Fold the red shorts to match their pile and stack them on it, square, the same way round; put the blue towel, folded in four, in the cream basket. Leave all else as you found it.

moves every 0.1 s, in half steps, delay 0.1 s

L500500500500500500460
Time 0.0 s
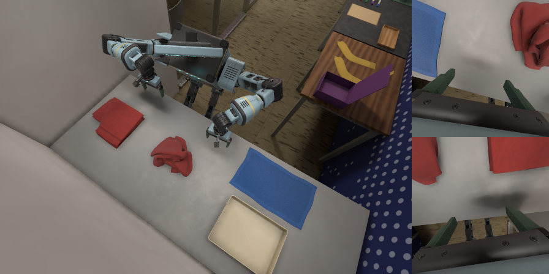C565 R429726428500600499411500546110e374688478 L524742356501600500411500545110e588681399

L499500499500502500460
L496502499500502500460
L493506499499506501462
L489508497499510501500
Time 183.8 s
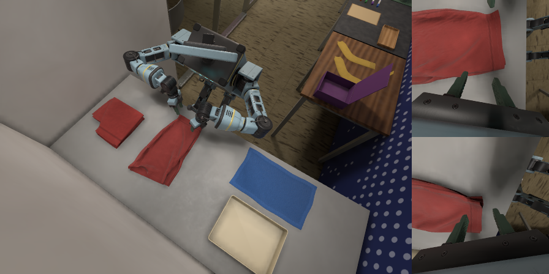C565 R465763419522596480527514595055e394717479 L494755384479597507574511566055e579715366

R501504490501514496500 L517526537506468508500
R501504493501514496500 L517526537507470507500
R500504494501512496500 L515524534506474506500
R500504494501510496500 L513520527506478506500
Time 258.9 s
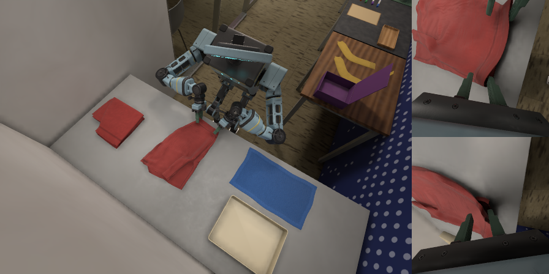C565 R496773406499583444549550572034e437750479 L526772386453584474549550572032e616757372

R500490506 L514474508
R500488508 L516470510500500500503
R502486510 L516468510
R503484511 L516466507
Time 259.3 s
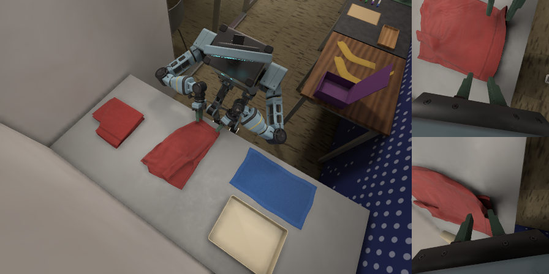C565 R496771407499583444549550572034e437749479 L529767388453584473549550572036e616755371

R502482513 L511468503503492500500e498466487
R500480514500500500503 L506470500507484501500e497456486
R499478513 L503470497509478503500e494452486
R499478513 L506470497509476503500e496452487
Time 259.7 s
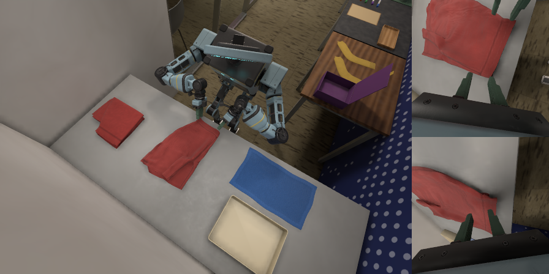C565 R497767410499582443549550572036e436747479 L531760389454584473544548576035e615748369

R496476510 L506470497510476501500e494450489
R493476507503500500500 L504468496510476501503e493450490
R492476506504500499500 L504470496510474501500e494452492
R490476504504500499503 L504470496509474503500e494454494
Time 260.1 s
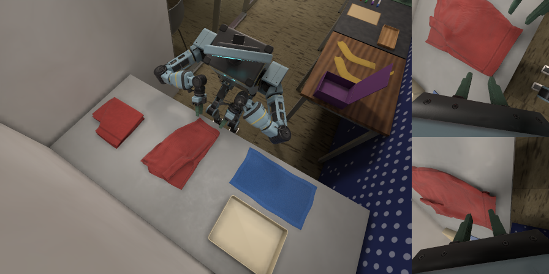C565 R496762412499583444549549572037e435744479 L532754388458586471529543585039e614738366

R489476506504500499500 L503472497509474503500e496450496
R489478506504500499500 L503472497510476501500e497450497
R487476507504500499500 L503474494510476501500e503454497
R487476507506500497500 L501474493509474503503e500452500
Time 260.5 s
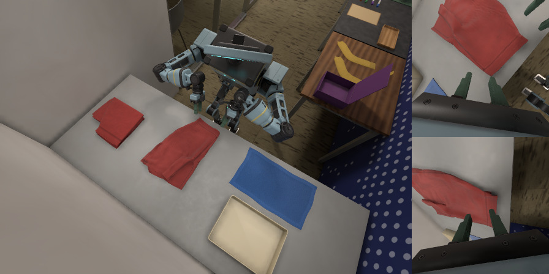C565 R494757413500585447550546573040e434741480 L533747387463587469511538592038e613727365

R486476506506500497500 L501476493509474503500e503456500
R484476504504500499500 L500476494510476501500e500454503
R483478506504502499503 L500478492510476501500e497466503
R483478506504502499500 L498478490510474504500e497472503
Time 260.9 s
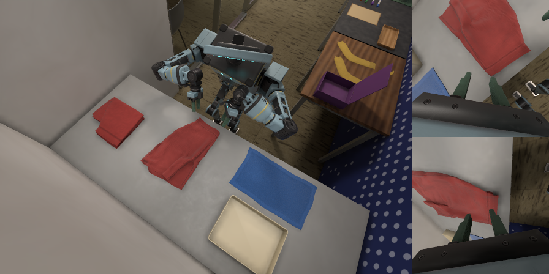C565 R491751415502586450550543575040e433737481 L533742385467589468492531595041e613718365

R483478506504500499500 L498480490510474504500e497474503
R482478507506500497500e497492506 L498480487510474501503e497472503
R479478507506500497500e493482513 L497482486510476501500e494474503
R479480507504500499500 L497484486510476501500e496478504
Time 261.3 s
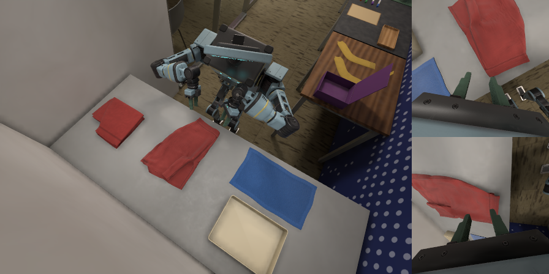C565 R487746416503588453552539576043e431735483 L533738383472591469473524593042e613712366

R480478506504500499500 L496486484509474503500e496478504
R479478505504500499503 L493484482509474503500
R476478505504500499500e492474517 L491486480510476501500e494482506
R475480506506500497500e489466523 L491490480510476501500e496476507
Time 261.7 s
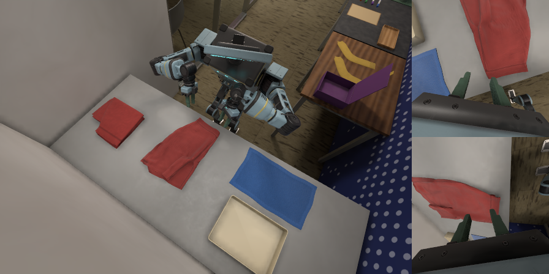C565 R483742418504590456552536577046e430731485 L532734380476592470456517588044e612707367

R475478506506500497500e492472520 L491488477509474503503e496480507
R473480505504502499500 L490490476509474503500
R473480505504502499500 L488492472509474503500
R472482503504500499503 L488494472509476503500
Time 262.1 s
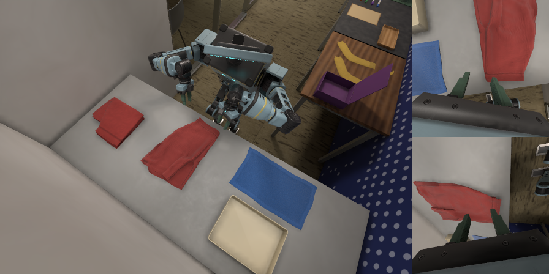C565 R477737419505591459553532578046e428726489 L530732375480594473440510579047e610704368

R475482503504500499500 L487496473509478503500
R475484503504500499500 L487496473507480501500
R477486503504500499500e497488509 L488498475507482501500
R480488500e496482513 L488498478507484501500
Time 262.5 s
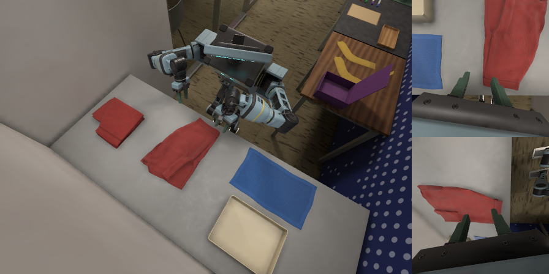C565 R472734420507592462554529579049e427724491 L527731369483595475427505568047e607704368

R483490500503500500500e496482513 L491498480504486501500
R484492502e497482511 L491498483504488501503
R487494502e499488507 L494500486503492500500
R490494499501500499500e499496504 L494500489501494501500
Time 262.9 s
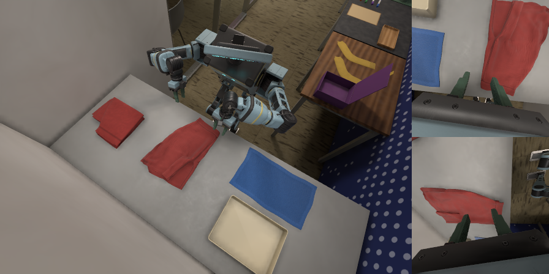C565 R468731420507593464553527580049e426720494 L525730364485596478420501560048e605703368

R492496500e499498504 L496500490501494501500
R494496500 L496500493
L497500497500498500500
hold
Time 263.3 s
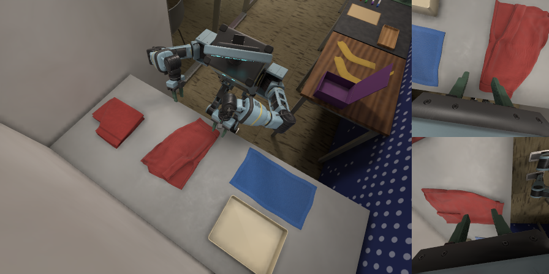C565 R466730420508593464554526580049e426719494 L524731362486597479418500557050e604704368

hold
hold
B504499500
B513498500
B526496500
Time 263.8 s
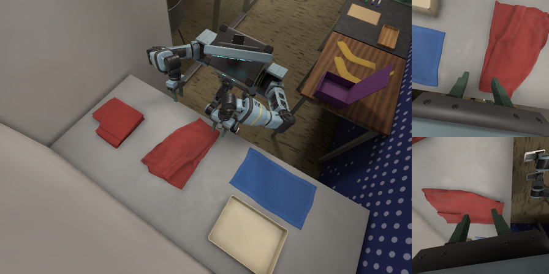C565 R466730420507593464554526580049e426719494 L524730362485596478417500556050e603703368

B539493500
B550491501
B557489501
B561489501
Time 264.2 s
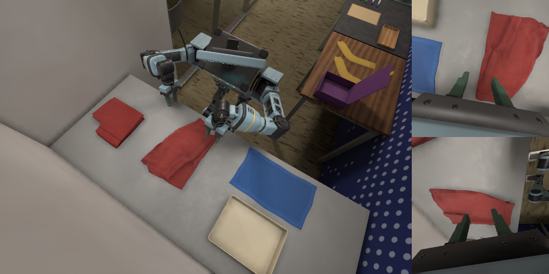C565 R455730409507593464554527580049e415719483 L513730351485596478417500556050e593703357

B561489500
B557490500
B550491501
B540493501
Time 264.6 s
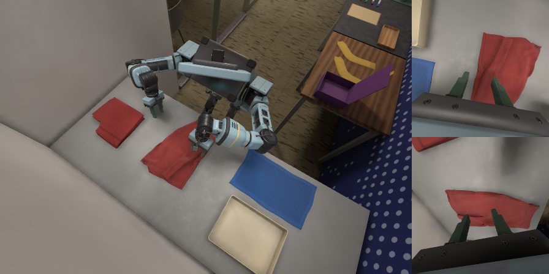C565 R436730389508593465554526580049e397719464 L495731332486597478417500556050e575703338

R503498503 B528495500
B514498500
L504498504
hold
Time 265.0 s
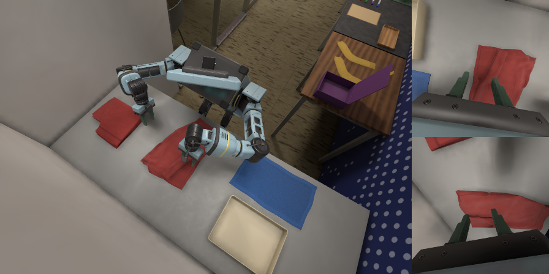C565 R427731379508593465553526580049e387719454 L485731322486597478417500556050e565703329

hold
hold
hold
hold
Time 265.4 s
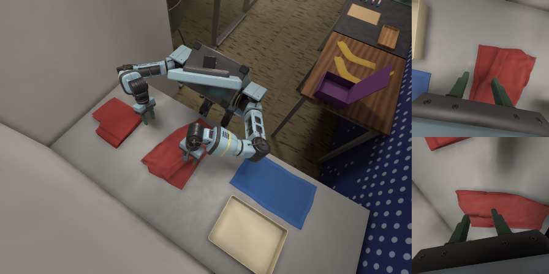C565 R428730380508593464553526580049e388719454 L486731323486597478417500556050e566704329

hold
L494504500501502501490
L487510502504502501500
L475522503506504503500
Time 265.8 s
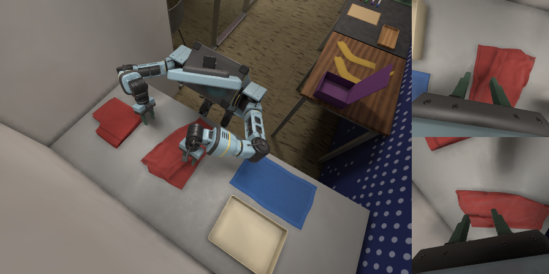C565 R428730380508593464553526580049e388719454 L485731323485597479418499557040e566704329

L465530505509508503500
L455542506511510506500
L451548508514512508500
L453554508516512507500
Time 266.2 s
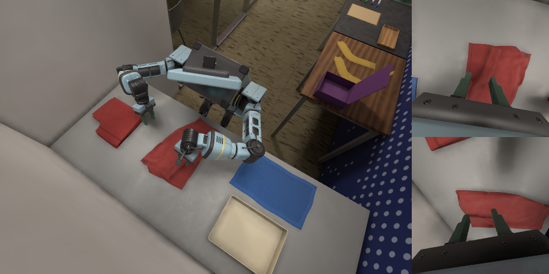C565 R428730380508593464553526580049e388719454 L477739324481597487421493561040e561708328

L459554508516512507500
L466556506514512508500
L473558505514512508500e494536497
L482558504513512507500
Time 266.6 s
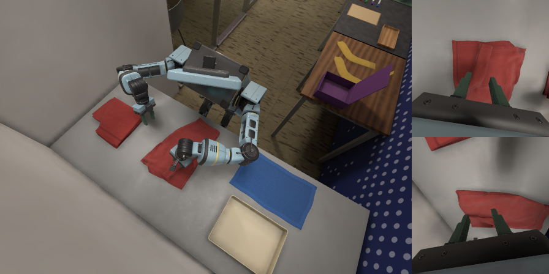C565 R428730380508593464553526580049e388719454 L469750325475597500427481566040e557716328

L490558504511510506500
L496562501
L500562500
L500556500
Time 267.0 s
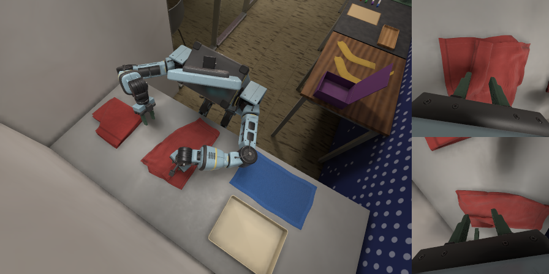C565 R428730380508593464553526580049e388719454 L467763326472596508432475569040e557724327

L501546499
L500532500
L500520500
L500510500
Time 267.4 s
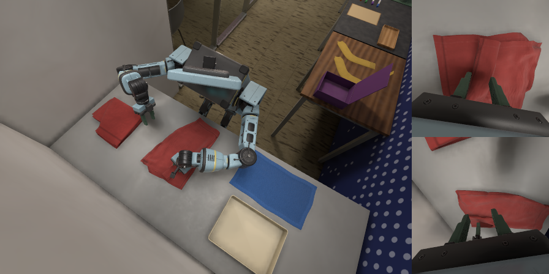C565 R428730380508593464553526580049e388719454 L467772326472596507432475569040e558730327

hold
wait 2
L500502500
L501506499
L501510499
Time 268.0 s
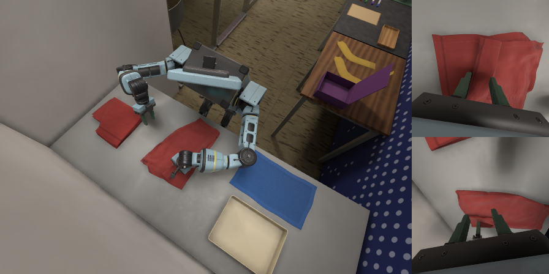C565 R428730380508593464553526580049e388719454 L467773326472596507432475569040e558730327

L501512499e503500500
L501512499e503500500
L501510499e503502500
L501512499e503504500
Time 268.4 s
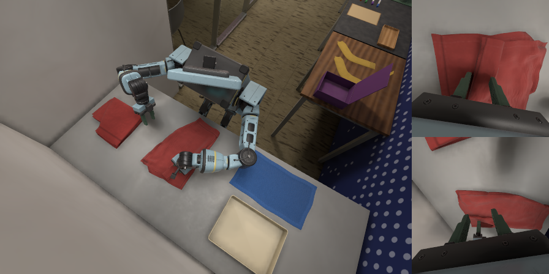C565 R428730380508593464553526580049e388719454 L468775325472596507432475569040e559731327

L501510499
L500510500
L500508500
L500508500
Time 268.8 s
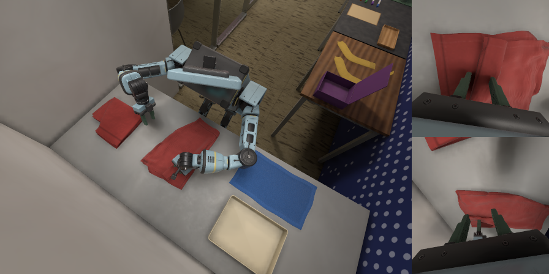C565 R428730380508593464553526580049e388719454 L468778325472596507432475569040e559732327

L500510500
L500510500
L500510500
L500510500
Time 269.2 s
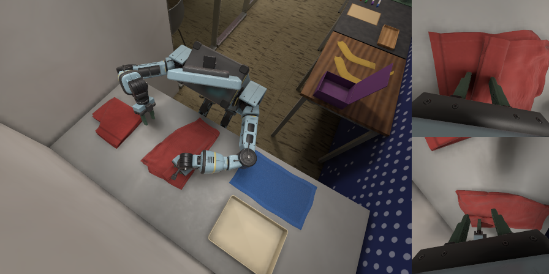C565 R428730380508593464553526580049e388719454 L468780325472596507432475569040e559733327

L500510500
L499508499
hold
hold
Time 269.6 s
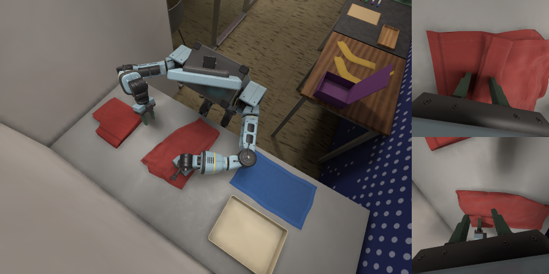C565 R428730380508593464553526580049e388719454 L468782325472596507432475569040e559734327

L500500500
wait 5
L499500504501500501493
L497500506501500501490
L496500504500500500490
L494498506500500500490
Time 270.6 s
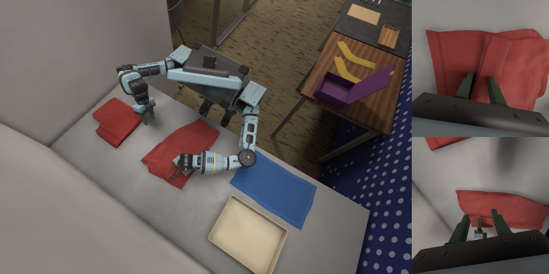C565 R428730380508593464553526580049e388719454 L468782326472596508432474569030e559734327

L494498506
L496498504500500500490
L496498504500500500490
L496498504500500500491
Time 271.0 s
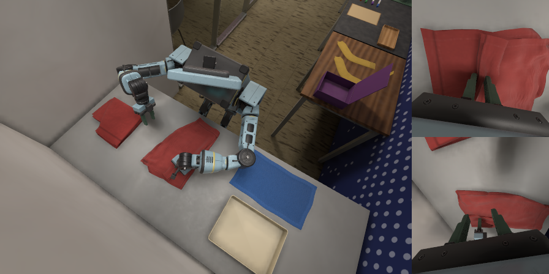C565 R428730380508593464553526580049e388719454 L467781327472596508432474569018e558734328

L494498506500500500494
L492496506500500500494
hold
L499500501
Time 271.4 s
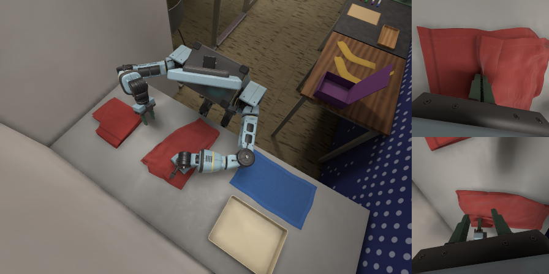C565 R428730380508593464553526580049e388719454 L465781328472596508432474569003e557734328

hold
L500500500
L501494499
L503486497
L503480497
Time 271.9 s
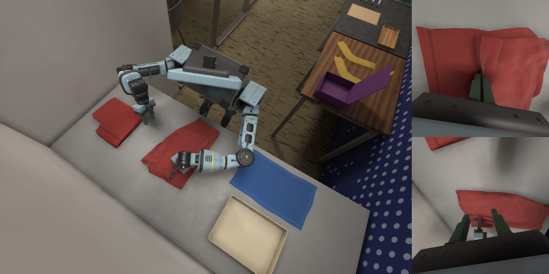C565 R428730380508593464553526580049e388719454 L465780328472596508432474569003e557734328

L503482497
L501490499
hold
L500500500
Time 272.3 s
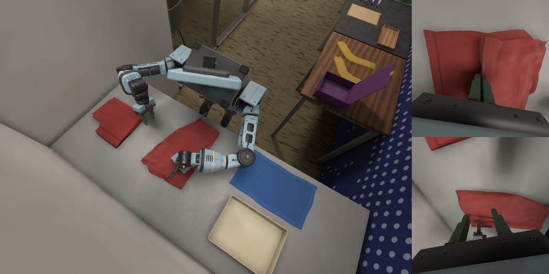C565 R428730380508593464553526580049e388719454 L466777327472596508432474569003e557732327

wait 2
L501498499
L504496496501500501500
L510494493503500503500
L514494491503498503500
L518492487504498504500
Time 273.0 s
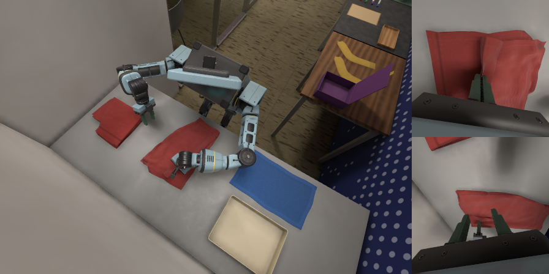C565 R428730380508593464553526580049e388719454 L467776327471595509432473568003e559732327

L521490484506498506500
L524492481506496506500
L525492483506496506500
L525494483507496507500
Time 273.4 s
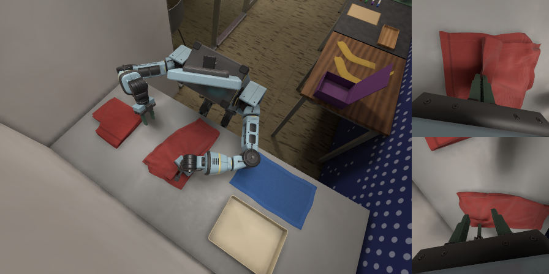C565 R428730380508593464553526580049e388719454 L471774324467594511432468566003e564733327

L525498483506498508500
L524500481504498507500
L524502481504496504500e528500500
L524504484504496504500e533500501
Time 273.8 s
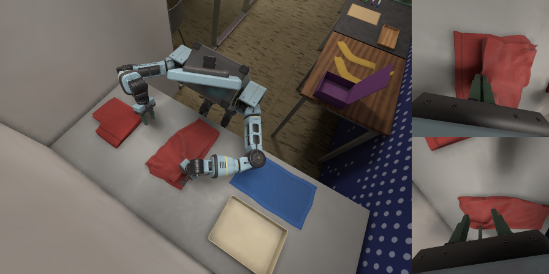C565 R428730380508593464553526580049e388719454 L477773320462591514432462563003e572734327

L524506484504496507500
L525508483506496506500
L525510483504496504500
L520510486503496506500
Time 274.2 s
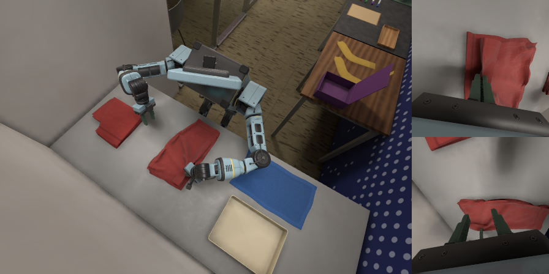C565 R428730380508593464553526580049e388719454 L482775316458589516432457559003e578735327

L515510490
L510508493503500503500
L506504494
hold
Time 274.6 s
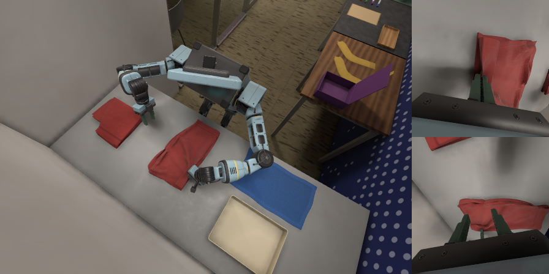C565 R428730380508593464553526580049e388719454 L485777314455588517432454557003e582737328

hold
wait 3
R501502496500500500532
R503504491
R504508482503500500500
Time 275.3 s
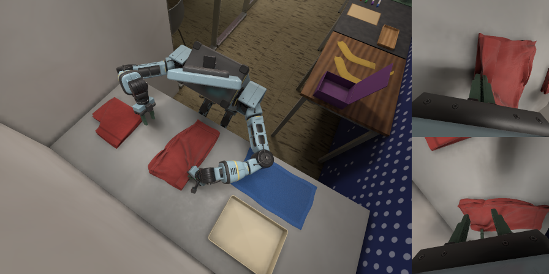C565 R428730380508593464553526580049e388719454 L486777314455587518432454557003e583737328

R505512474504500499500
R509518465507500498500
R512524459508500497500
R514530452508500497500
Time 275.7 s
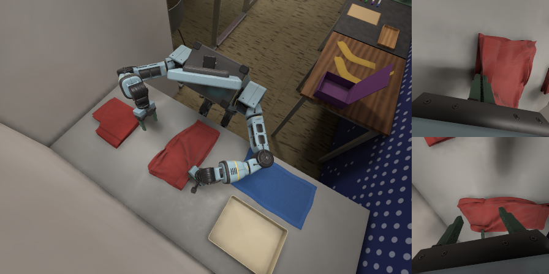C565 R429733375508594467554523581081e390720449 L486777314455587518432454557003e583737328

R514532449508500497500
R515536447510502498500
R515538447510502498500
R514540449510500498500
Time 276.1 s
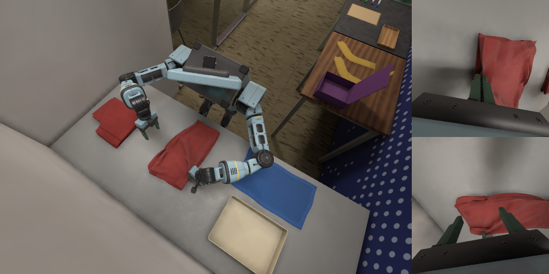C565 R432740364510596474554516582081e395721439 L486777314455587518432454557003e583737328

R514540452508500497500
R514540455508500497500
R514540455508500497500
R514542457510502498500
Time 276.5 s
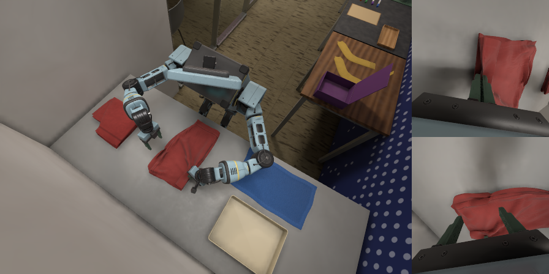C565 R435748353512598482555509583081e401724429 L486777314455587518432454557003e583737328

R515544459510502498500
R514546460508500497500
R514546460506500497500
R512548462
